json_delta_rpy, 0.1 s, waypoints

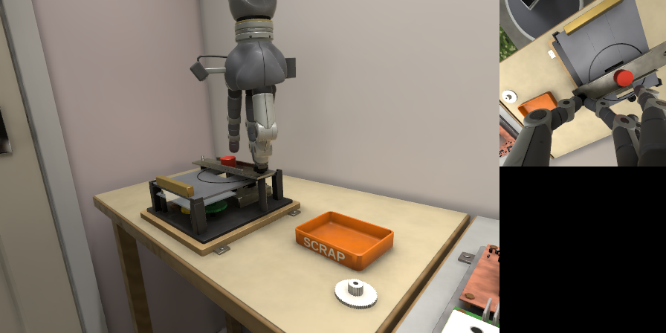R 550 -111 924, 0 2 -100, 70 72 2, 2, tips 0 -13 176, 30 98 175, 0 12 178, -30 97 175. Camera 138 -383 1028, 79 56 -25, 57 -82 -7

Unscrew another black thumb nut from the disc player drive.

{"arm": {"position": {"x": -1.9, "y": 0.7, "z": 0.0}, "rotation": {"roll": -0.8, "pitch": -0.8, "yaw": 45.9}, "grip": 0.00, "thumb": {"thumb_x": 0.0, "thumb_y": 4.6, "thumb_z": -1.8}, "index": {"index_x": 0.0, "index_y": -0.6, "index_z": 0.3}, "middle": {"middle_x": 0.0, "middle_y": -7.7, "middle_z": -3.4}, "ring": {"ring_x": 0.0, "ring_y": -0.1, "ring_z": 0.1}}}
